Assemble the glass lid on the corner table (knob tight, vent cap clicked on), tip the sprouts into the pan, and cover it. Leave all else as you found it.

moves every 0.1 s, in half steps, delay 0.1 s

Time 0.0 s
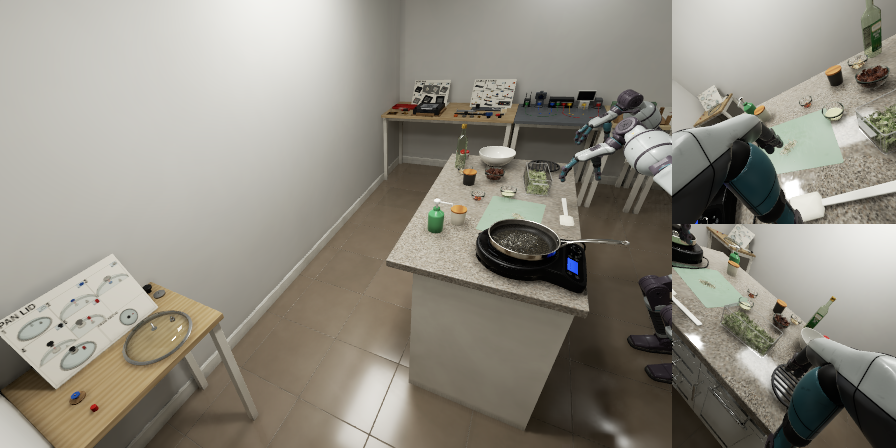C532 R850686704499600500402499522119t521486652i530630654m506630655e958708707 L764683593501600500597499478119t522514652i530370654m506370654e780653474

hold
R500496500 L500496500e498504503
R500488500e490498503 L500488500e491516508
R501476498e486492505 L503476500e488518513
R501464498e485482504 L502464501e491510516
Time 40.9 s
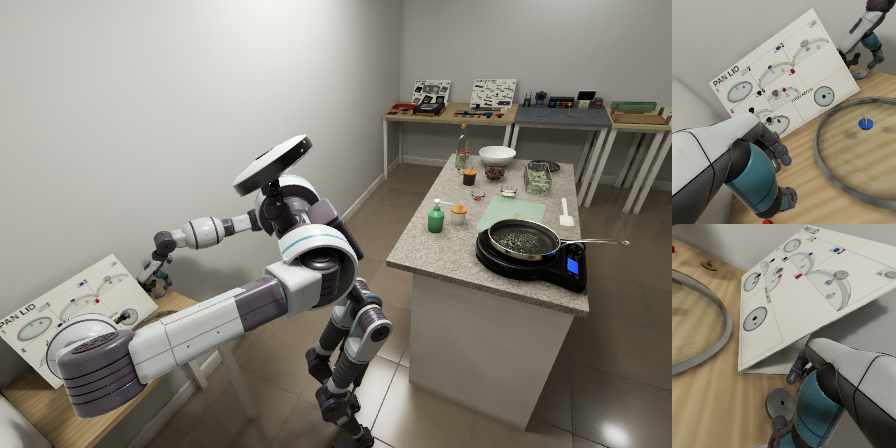C532 R265749521501600500413501451033t523521638i523595640m509554593e382707597 L284725415500600500590500457034t521469653i533415655m509415654e385623334

R503518500
R500512500
R500512500
R500510500
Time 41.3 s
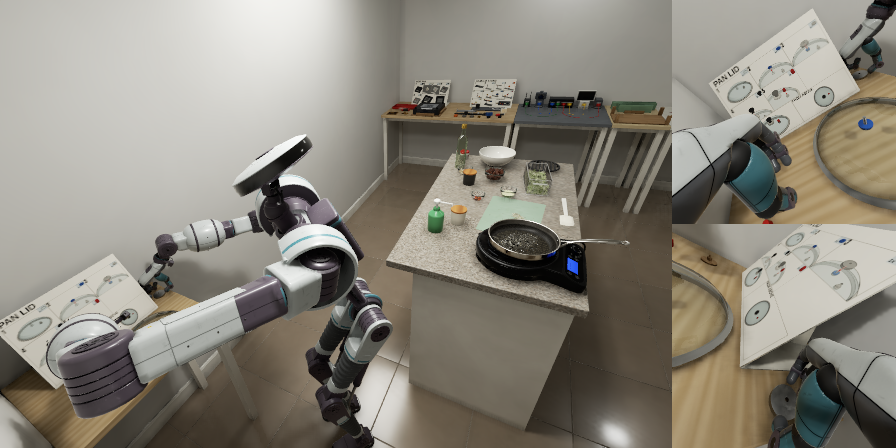C532 R265753521500600500413500451033t523521638i523595640m509554593e383708596 L284725415500600500590500457034t521469653i533415655m509415654e385623334

hold
hold
Rt501502496i501499497
Rt501505495i501496496
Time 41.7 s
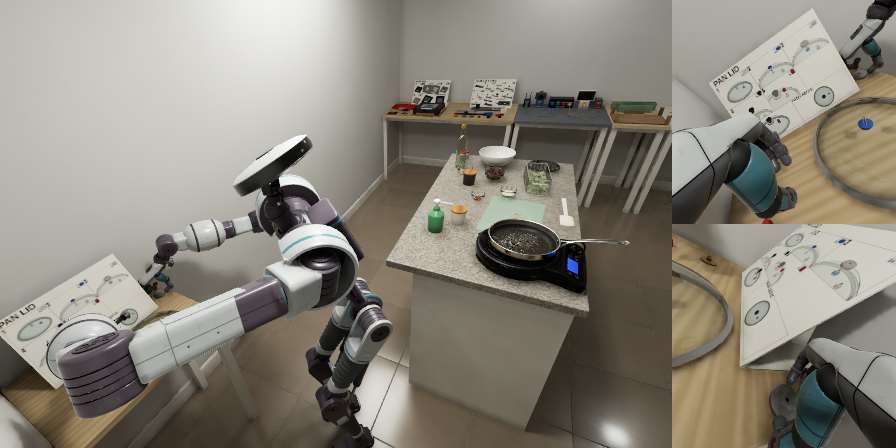C532 R265753521500600500413500451033t523521638i524595639m509554593e383708596 L284725415500600500590500457034t521469653i533415655m509415654e385623334

Ri501495497
R500504500t500504498i501495499
Rt499499502i500499500
Rt499501502i500498499m500500498
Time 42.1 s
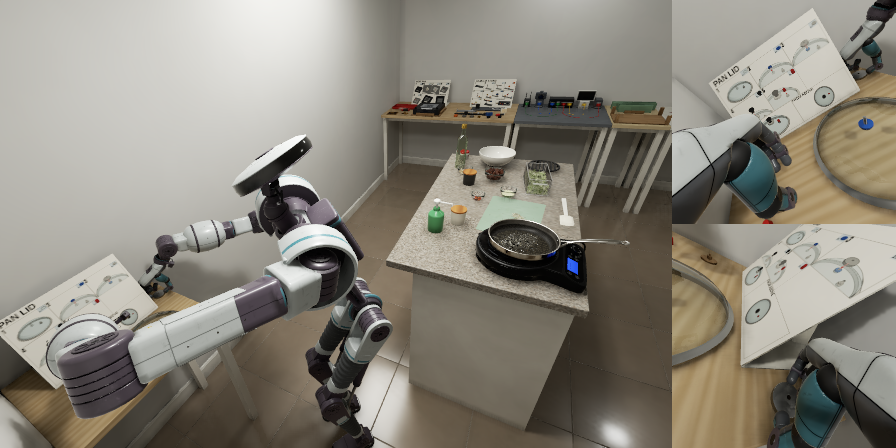C532 R265754521500600500413500451028t524525634i525591636m509554593e383709596 L284725415500600500590500457034t521469653i533415655m509415654e385623334

Rm500500496
Rt501504498i501497499
Rm500500496
Rm500500496
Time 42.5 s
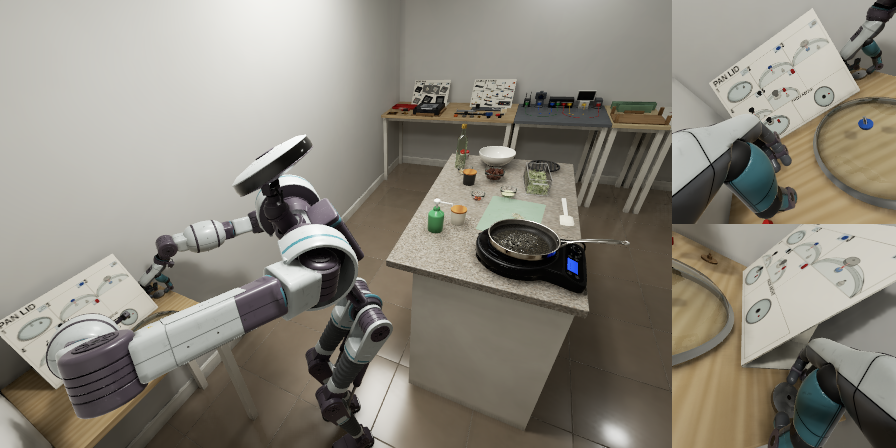C532 R265754521500600500413500451028t524525635i525591635m509554589e383709596 L284725415500600500590500457034t521469653i533415655m509415654e385623334

R500502500t500504498i500495499
Rm500500498
R500504500
hold
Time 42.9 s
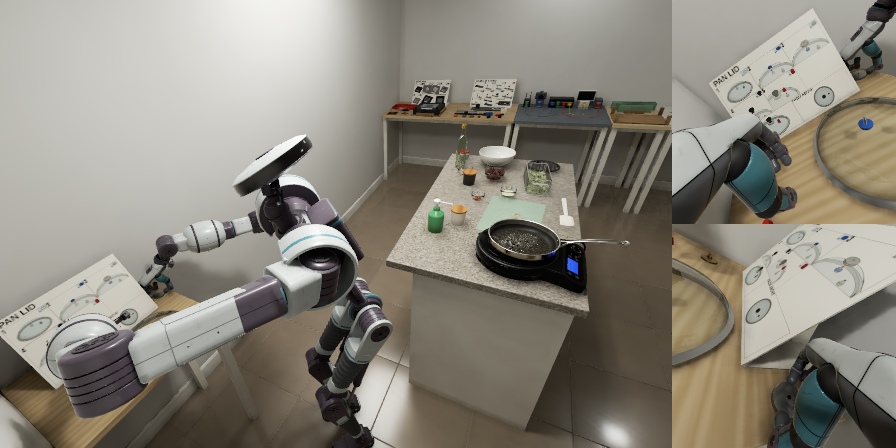C532 R265754521500600500413500451027t524525634i525591635m509554585e383709596 L284725415500600500590500457034t521469653i533415655m509415654e385623334

Rt501505498i501494499m500500498
Rt501506498m500501497
hold
Ri501493498m500501497
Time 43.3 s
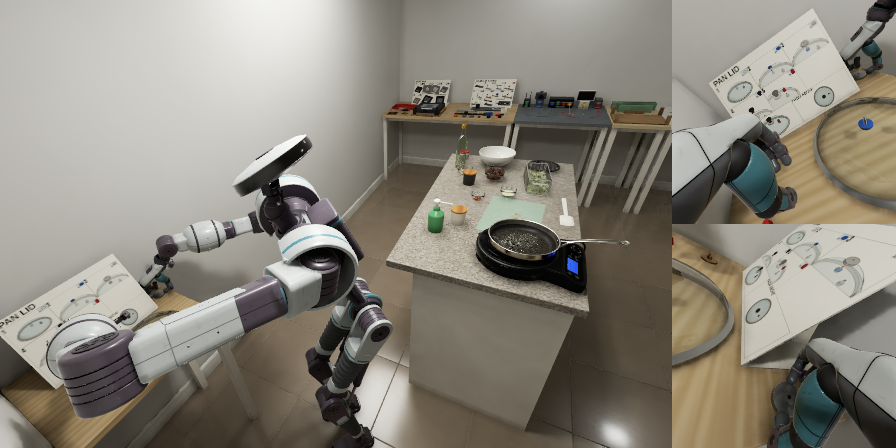C532 R265754521500600500413500451027t525525634i525591635m509555583e383709596 L284725415500600500590500457034t521469653i533415655m509415654e385623334

hold
hold
R500496500i501493499m500500498
R502488501
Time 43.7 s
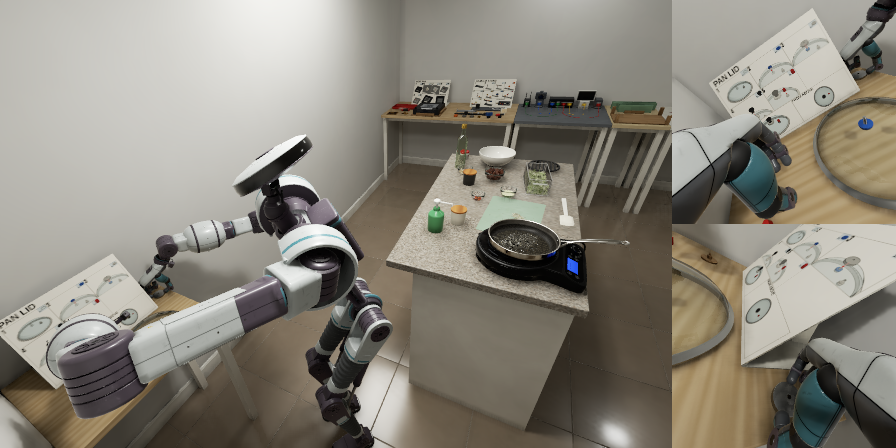C532 R265754521500600500413500451028t525525634i525591635m509556580e383709596 L284725415500600500590500457034t521469653i533415655m509415654e385623334

R508470503
R520454507
R550454520
R580466533
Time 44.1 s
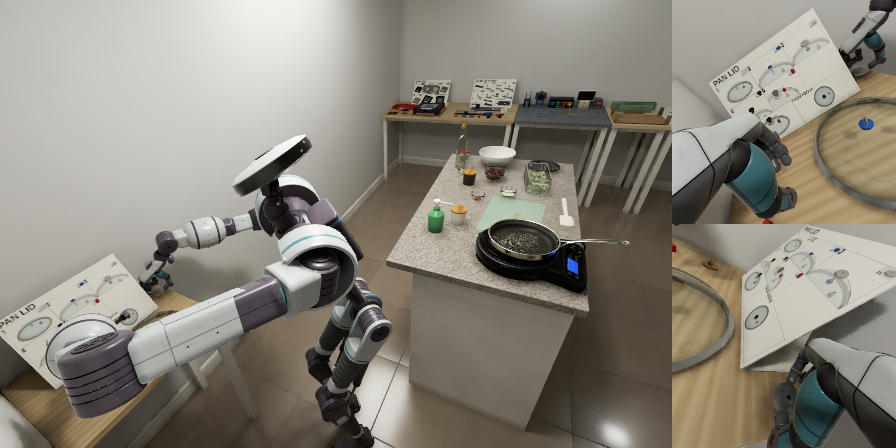C532 R268748522500600500413500451027t525525634i525590635m509556579e384706598 L284725415500600500590500457034t521469653i533415655m509415654e385623334

R600472528
R600472508
R573472463
R542474421
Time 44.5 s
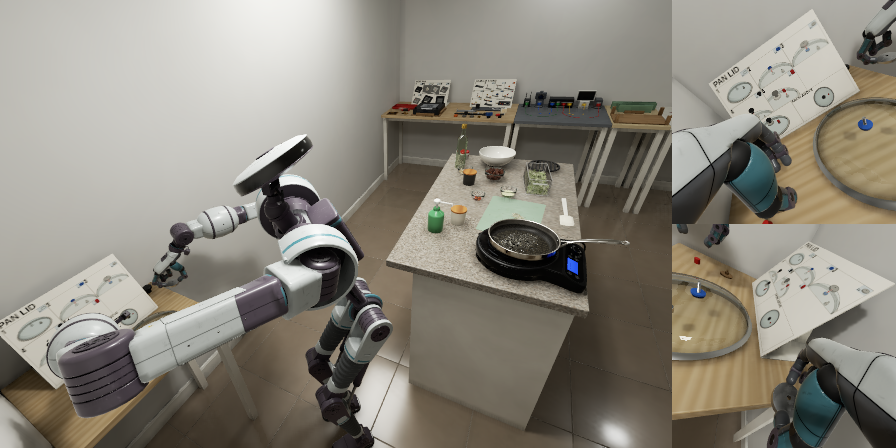C532 R287742526499600500413499452027t525525634i525590635m509556579e396695612 L284725416500600500590500457034t521469653i533415655m509415654e385623334

R512476394
R500478387
R497478388
R499478389
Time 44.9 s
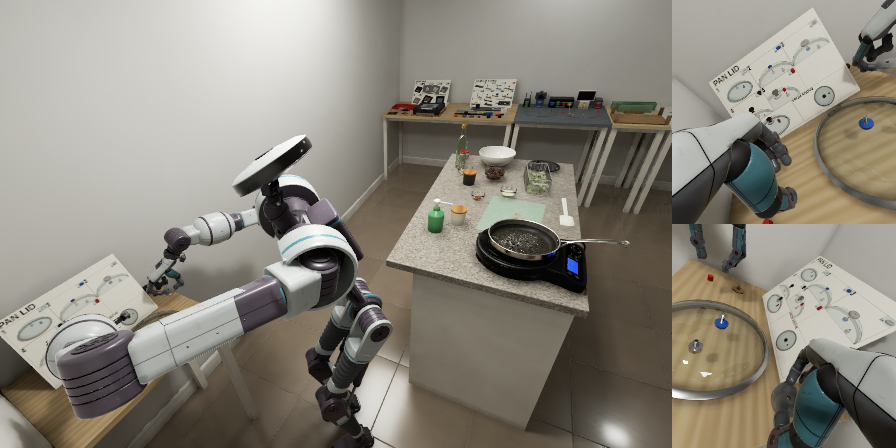C532 R289737505500600500413500451027t525525634i525590635m509556579e389702604 L284725415500600500590500457034t521469653i533415655m509415654e385623334

R499476389
R497476388
R496478389
R496480389
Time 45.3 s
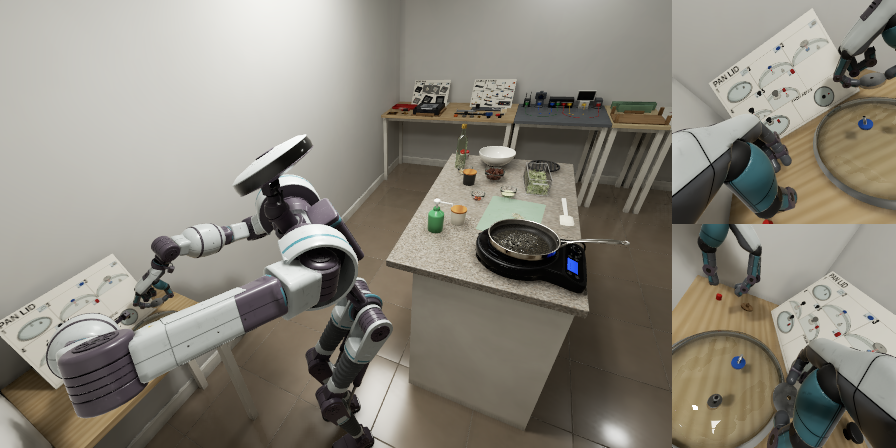C532 R289732483501600500413501451027t525525634i525590635m509556579e376713587 L284725415500600500590500457034t521469653i533415655m509415654e385623334

R498480393499500502500
R498480400
R499484422
R500488447
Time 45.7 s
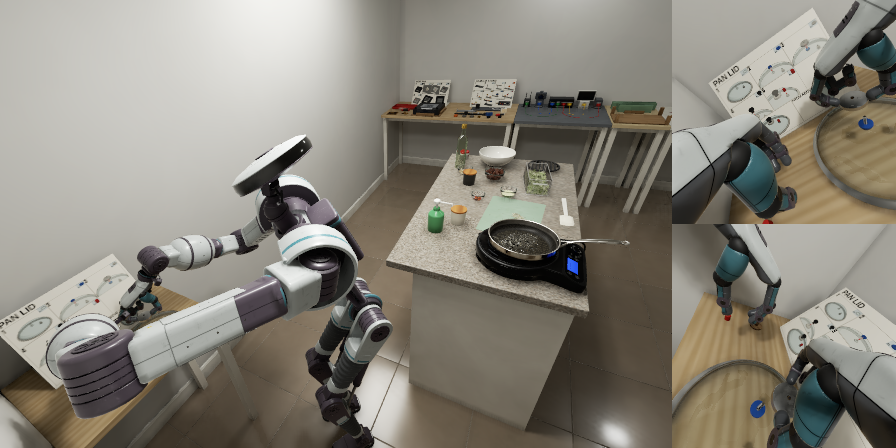C532 R288728462500600500413500451027t525525634i525590635m509556579e365719569 L284725415500600500590500457034t521469653i533415655m509415654e385623334

R499494474 L500500500
hold
hold
hold
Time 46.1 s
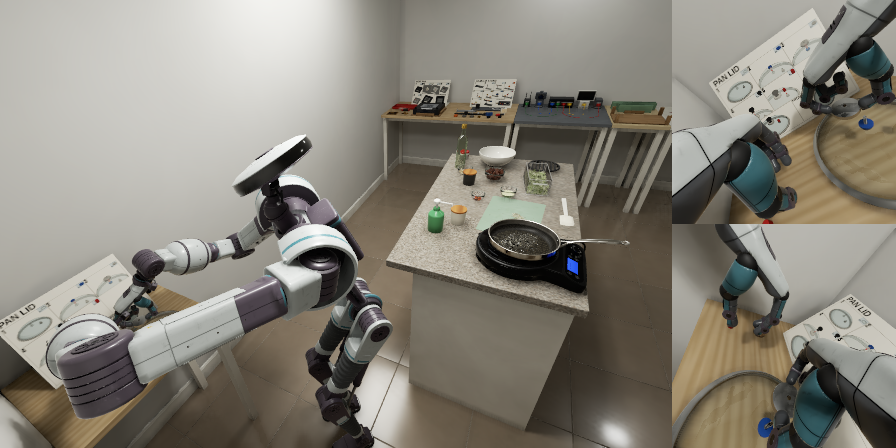C532 R288727457500600500413500451027t525525634i525590635m509556579e362720562 L284725415500600500590500457034t521469653i533415655m509415654e385623334

hold
R515508506
R529516514
R535522517
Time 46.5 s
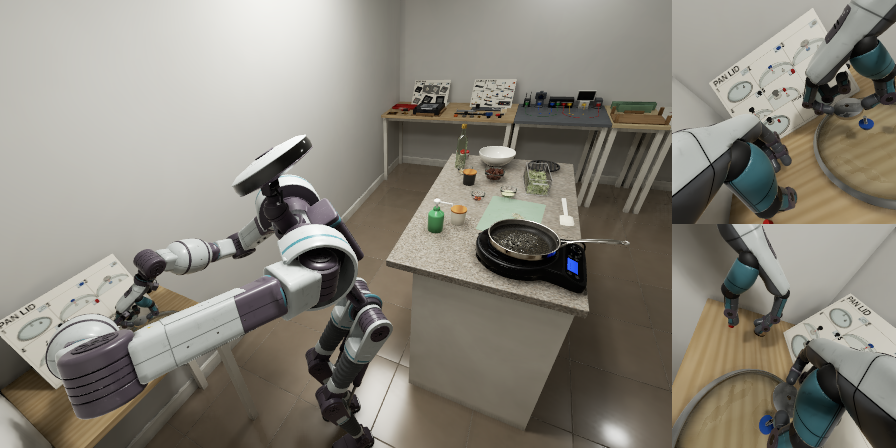C532 R290728458500600500413500451027t525525634i525590635m509556579e362720563 L284725415500600500590500457034t521469653i533415655m509415654e385623334

R528520513
R515518506
R505518504
R500516500
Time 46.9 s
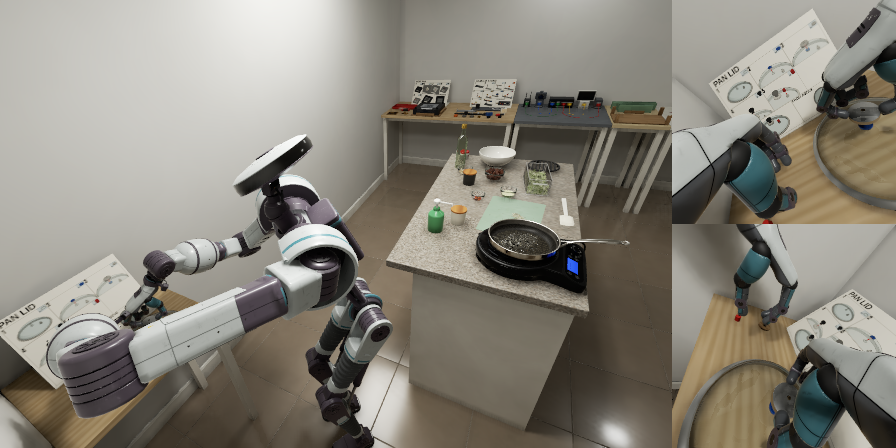C532 R295732460500600500413499451027t525525634i525590635m509556579e367722567 L284725415500600500590500457034t521469653i533415655m509415654e385623334

R500516500
R500512500
R500510500
R500510500
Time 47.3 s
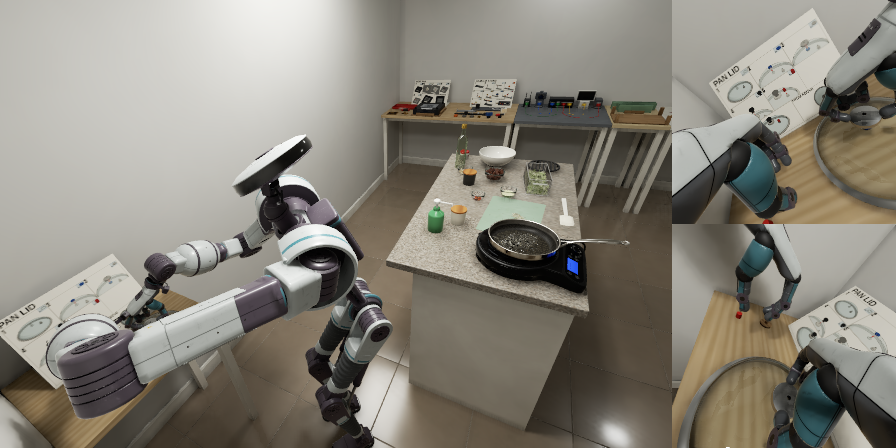C532 R294735460500600500413500451027t525525634i525590635m509556579e368723568 L284725415500600500590500457034t521469653i533415655m509415654e385623334

R500510500
R500508500
R500508500
R500508500
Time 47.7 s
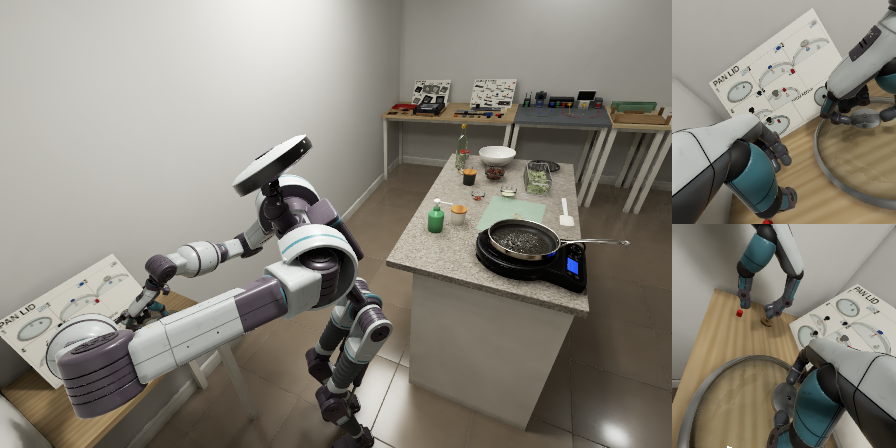C532 R294737460500600500413500451027t525525634i525590635m509556579e369723568 L284725415500600500590500457034t521469653i533415655m509415654e385623334

R500510500
R500510500
R500512500
hold
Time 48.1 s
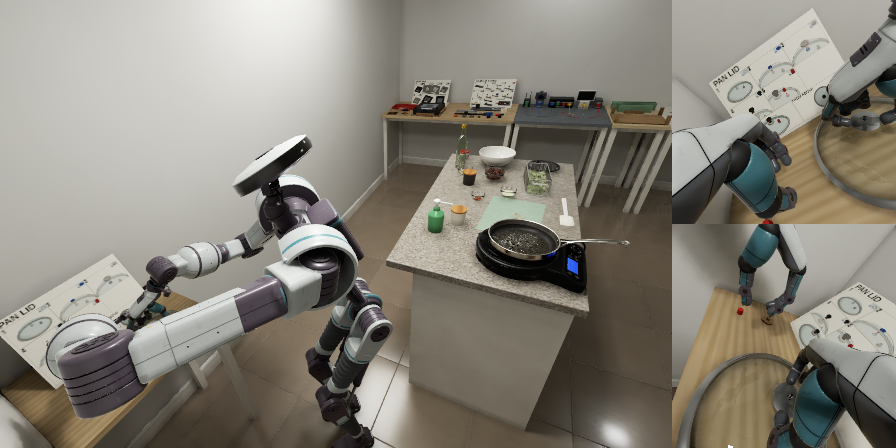C532 R295739460500600500413500451027t525525634i525590635m509556579e370724568 L284725415500600500590500457034t521469653i533415655m509415654e385623334

hold
hold
hold
Rt500503499i500497499
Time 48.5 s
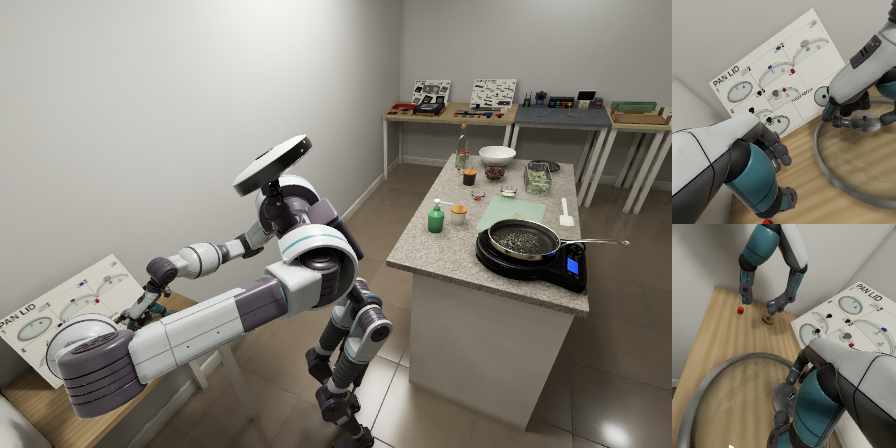C532 R294739460500600500413500451027t525525634i525590635m509556579e370724568 L284725415500600500590500457034t521469653i533415655m509415654e385623334

R500498500t499500500i500499500
Rt500499500i500501500
R500494500
R500492500t500498500i500502500
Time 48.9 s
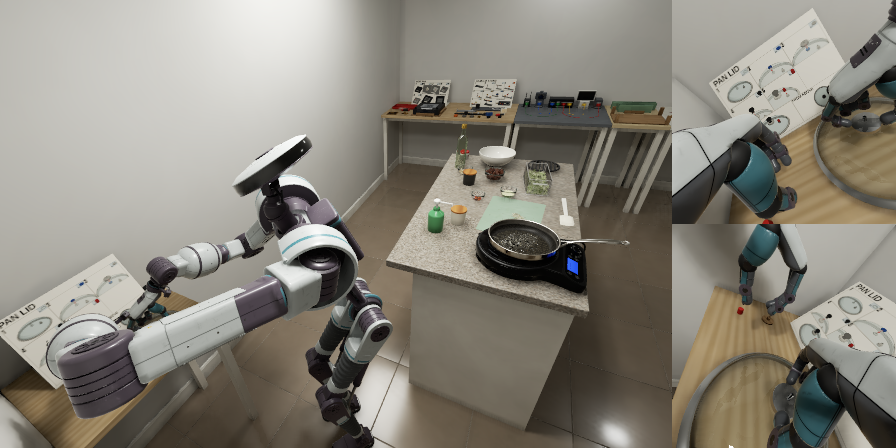C532 R294739460500600500413500451028t525525634i525591635m509556579e370724568 L284725415500600500590500457034t521469653i533415655m509415654e385623334

R500488500t500498502i500502502m500499502
R500482500t497496506i499505506m500499507
R500474500i498504506m500498509
R500466500t497498503m500499509
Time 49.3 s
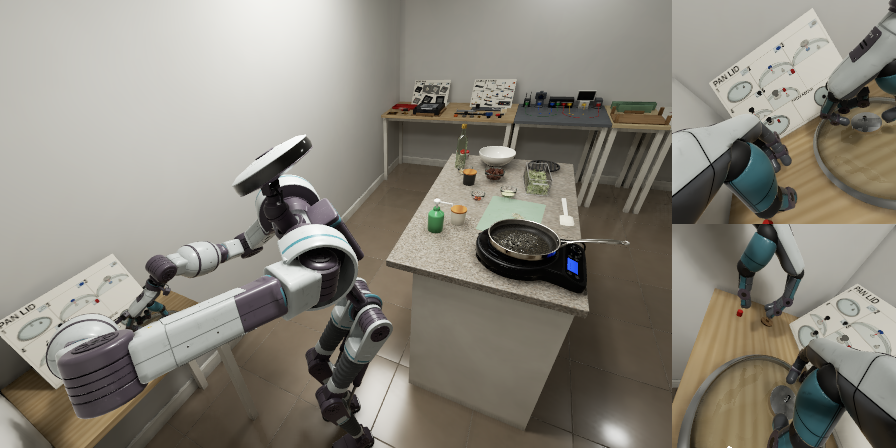C532 R295736460500600500413500451033t523521638i524595640m509554583e369724568 L284725415500600500590500457034t521469653i533415655m509415654e385623334

R500466500t498499502m500500507
R500478500t499500501
Rt501500500
Rt502500500
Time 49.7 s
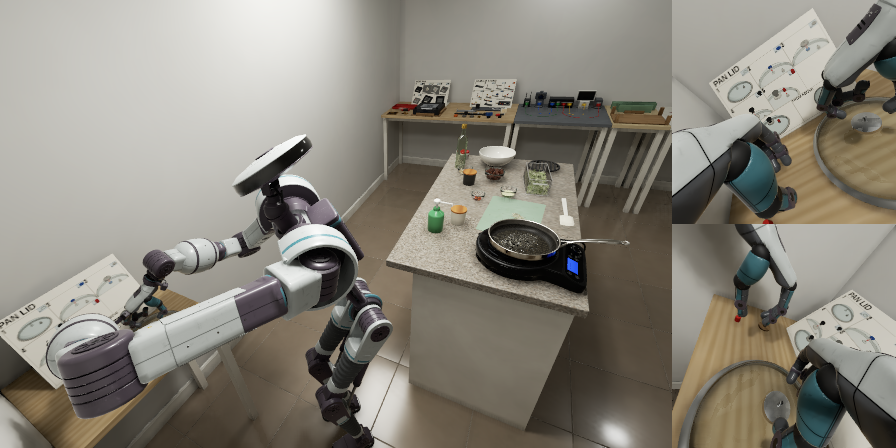C532 R295731460500600500413500451035t521520640i523597642m509554592e367722567 L284725415500600500590500457034t521469653i533415655m509415654e385623334

Rm500500501
Rt501500500
Rt501499500i500501501m499500501
Rt501493506i501509508m499502514
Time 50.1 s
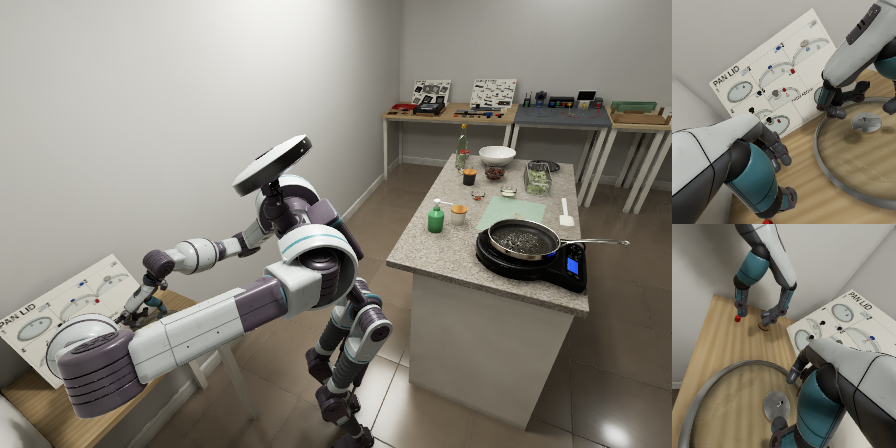C532 R295731460500600500413500451035t523520640i523597642m509554593e367722567 L284725415500600500590500457034t521469653i533415655m509415654e385623334

Rt501482512i503521513m498518542
Rt495474511i507527510m499545556
Rt499475505i507517504m501570543
Rt501486500i507506500m502550518
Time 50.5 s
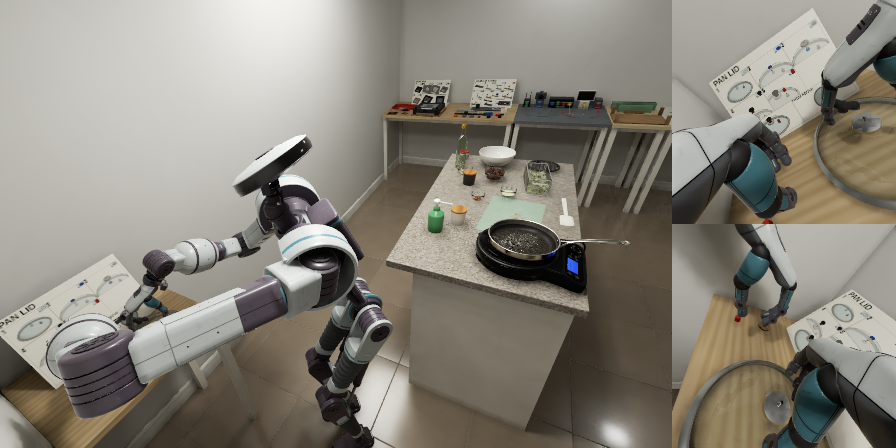C532 R295731460500600500413500451087t521497653i528624655m507584646e367722567 L284725415500600500590500457034t521469653i533415655m509415654e385623334

Rt501494499i505504499m502529501
Rt499497499m501513499
hold
hold
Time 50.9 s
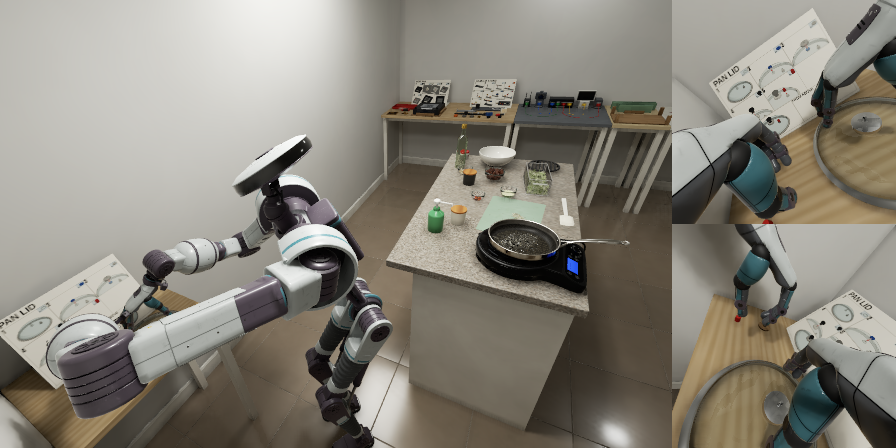C532 R295731460500600500413500451119t522487652i534629654m509628654e367722567 L284725415500600500590500457034t521469653i533415655m509415654e385623334

hold
hold
hold
Lt511494500i501490501m500497502
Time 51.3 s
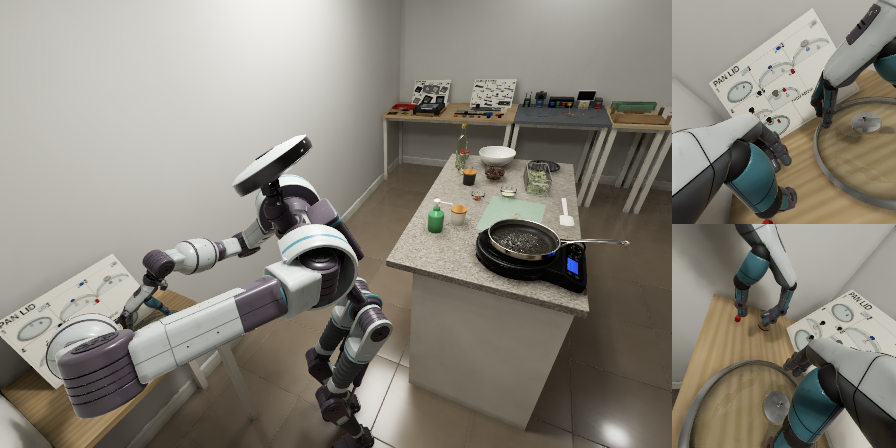C532 R295731460500600500413500451119t521486652i534630654m509630654e367722567 L284725415500600500590500457034t521469653i533415655m509415654e385623334

Lt543476494i503463498m501474506
Lt561452477i503437487m500446502
Lt551434457i502431472m498414478
Lt513429446i501452473m497424466
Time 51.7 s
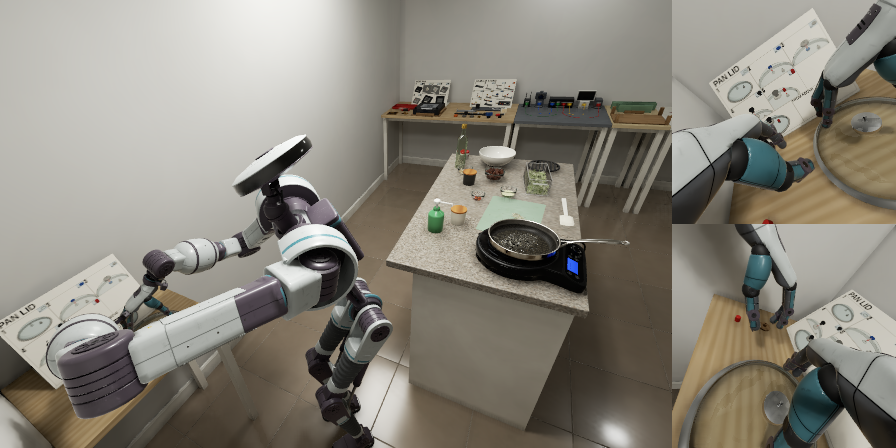C532 R295731460500600500413500451119t521486652i534630654m509630654e367722567 L284725415500600500590500457047t577436641i537363649m509373660e385623334

Lt486447459i500476482
Lt485473479i500489490m499484485
Lt491491493i501493492
Lt496498500
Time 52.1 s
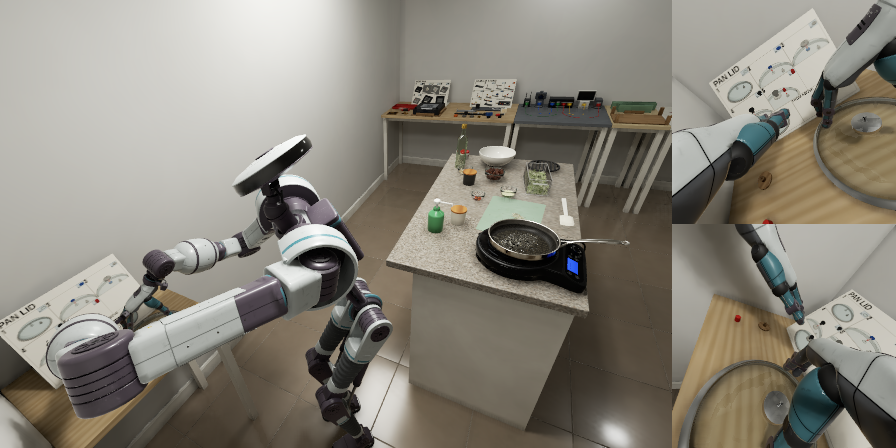C532 R295731460500600500413500451119t521486652i534630654m509630654e367722567 L284725415500600500590500457034t576373592i537326624m507311626e385623334

Lt497499500
Li500499499
Rt500505501i500499500m500499500
R499484502t500510502i500496501m500495500 L504486501
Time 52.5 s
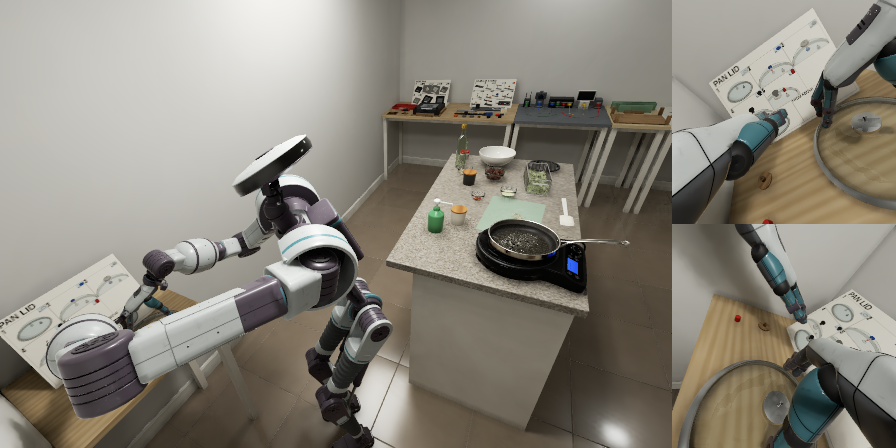C532 R295731460500600500413500451119t521486652i534630654m509630654e367722567 L284725415500600500590500457035t572372591i538323619m507310625e385623334

R498462506t500512501i500493501m500492500 L509466504498498499500
R491446528500498500500t500512500i500491500m500490500 L534458515500494500500e514466495
R485446559t500511500i500490500m500490500 L568472529500488500500e522466487
R477458588500496500500t500511500i500490500m500489500 L593490540500482500500e526482479
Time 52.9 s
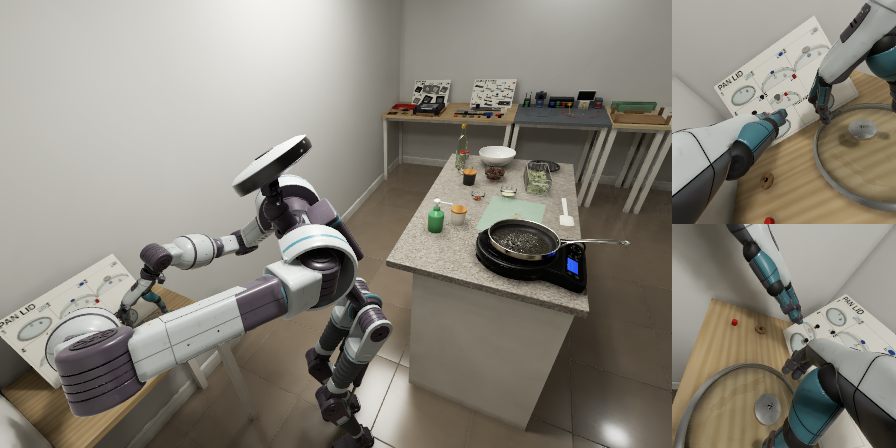C532 R293723464500600500413500451099t522501653i534620655m509621654e365719568 L288719417500600500591500459035t572372591i538323619m507310625e386619333

R473474602500494500500t500511500i500490500m500489500e524460578 L600500543500480500500e520500480
R471488608501494498500t500507500i500490500m500489500 L600508543498480499500e512510484
R471494608501496498500t500505500i500490500m500490500 L600514543498482499500e507514488
R465488609500496500500t500503500i500495500m500495500 L597504543500482500500e502510497
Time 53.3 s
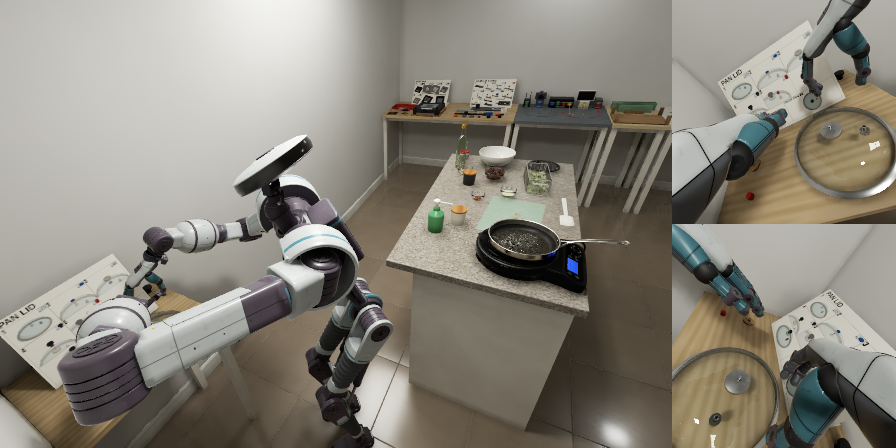C532 R288719484500600500415500447074t522512653i534607655m509607654e369711583 L308720425500600500596500472035t572372591i538323620m507310625e391619329

R470498610500496500500i500495500m500495500 L602508544500482497500e496516499
R470502610500496500500t500504500i500498500m500498500 L602512544500482497500e488518506
R469510607500496500500t500499500i500499500m500499500 L599520545498482499500e477522518
R464508608500496500500t500501500i500499500m500499500 L584536538498484499500e472532521
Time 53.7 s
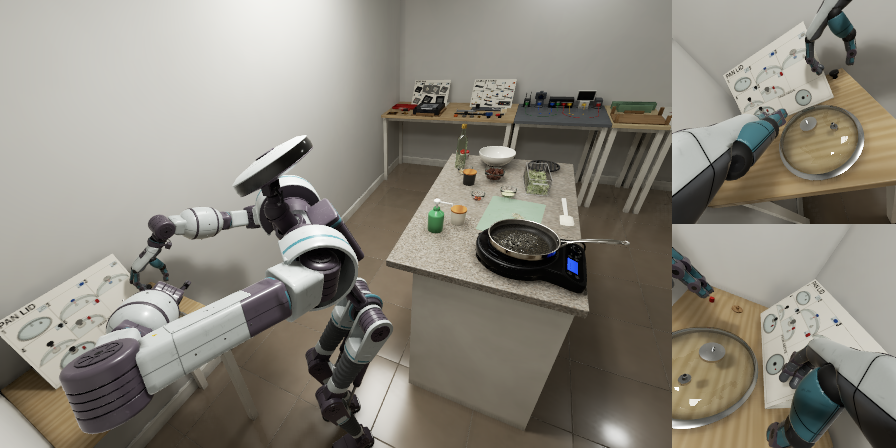C532 R282718506500600500417500445065t522516653i534601655m509601654e377703597 L329721434499600501599501485035t572372591i538323620m507310625e391622328

R465520606500496500500t500499500 L568568529498486496500e464556528
R464524603500496500500 L542592517498492496500e468572523
R463524602500496500500 L518596509e475568516
R454526588 L503582502e484560511
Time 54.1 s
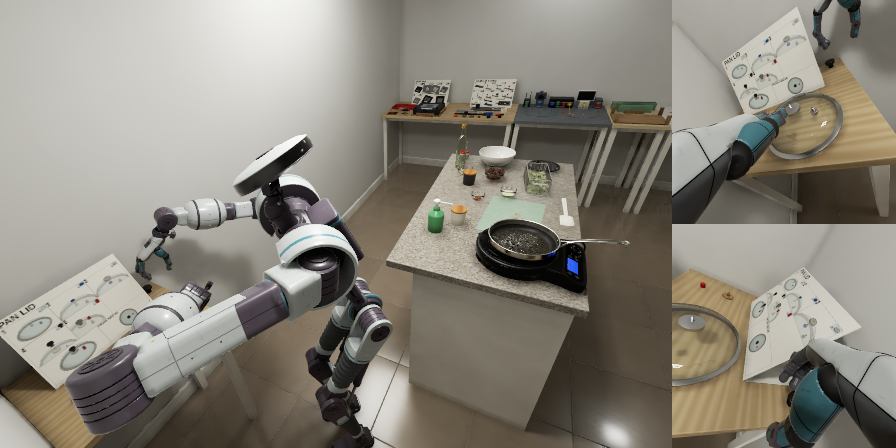C532 R275722528500600500418500442065t522515653i534601655m509600654e385695606 L340735439500600500600500494035t572372591i538323620m507310625e385632332

R439530567500498500500 L500560500e491546508
R427528530 L500532500e496526505
R424524495 Le499508502
R427522465503500500500
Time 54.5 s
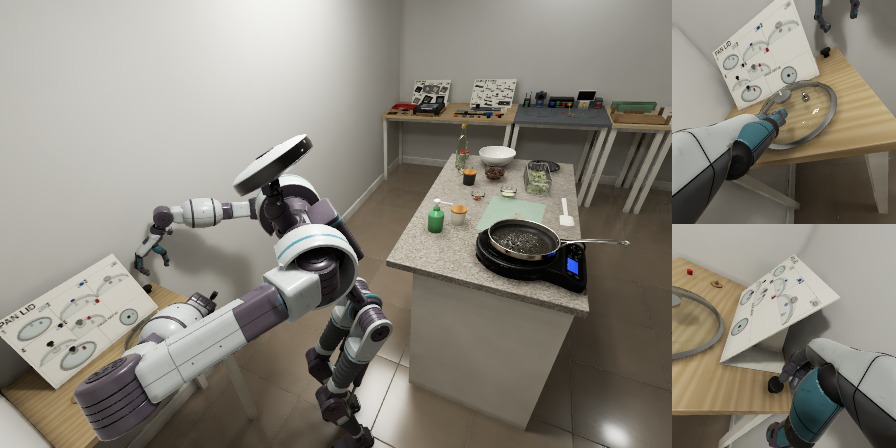C532 R262727539500600499419499441065t522515653i534600655m509600654e383695605 L341745440500600500600500493035t572372591i538323620m507310625e383641333

R431516453
R442510454
R458510463
R474506478
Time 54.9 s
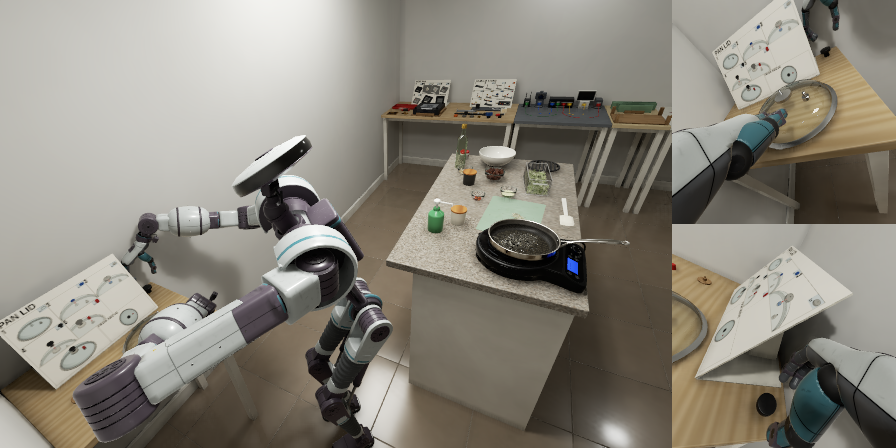C532 R249730531501600500419501441065t522515653i534600655m509600654e371701593 L341745439500600500600500493035t572372591i538323620m507310625e383642333

R490502490500500503500
hold
hold
L500502500
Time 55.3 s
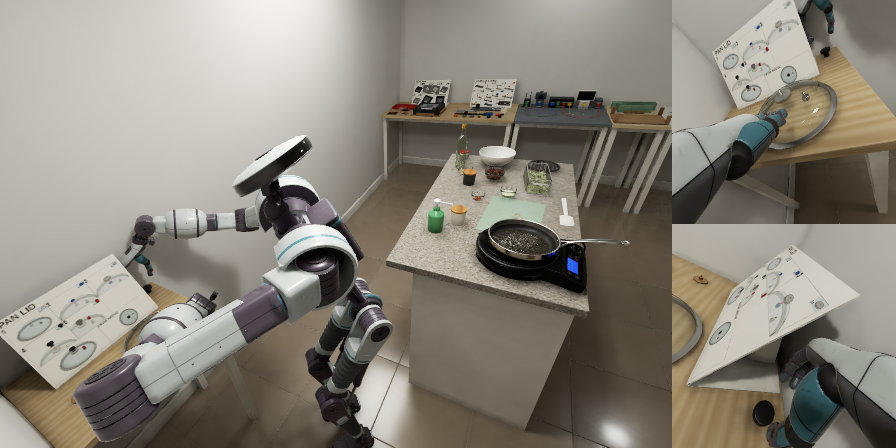C532 R247731529500600500419500441065t522515653i534600655m509600654e368702589 L341745439500600500600500493035t572372591i538323620m507310625e383642333

R500506500t500502500i500498500m500498500
R501522498t500505500i500495500m500495500
R505540496i500495500
R508550496t500504500i500496500m500496500
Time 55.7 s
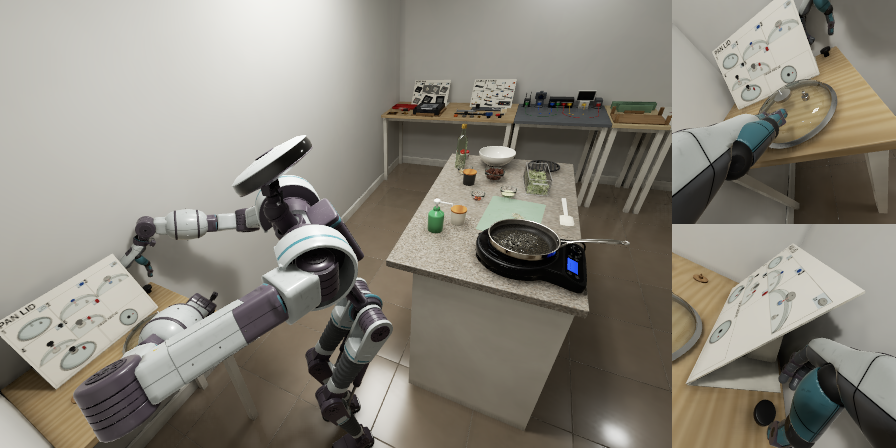C532 R247733529500600500419500441059t522518653i534597655m509597654e368702589 L341746439500600500600500493035t572372591i538323620m507310625e383642333

R505548496t500504500
R501538498t499499500m501500500
R501532498t499500500i500501500m500501500
R500524500i500500499m500500501
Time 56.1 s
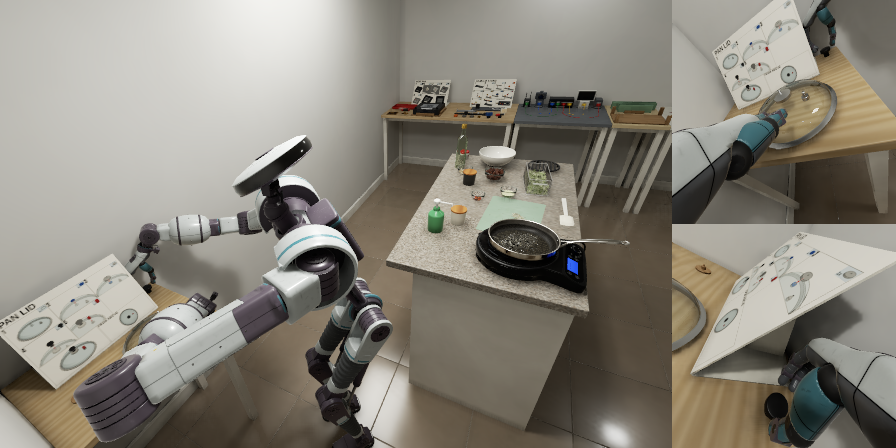C532 R248742528500600500419500441054t522521653i534595655m509595654e370706589 L341746439500600500600500493035t572372591i538323620m507310625e383642333

R500520500t500501500i500499500m500499500
Ri500499500m500499500
hold
R500500500
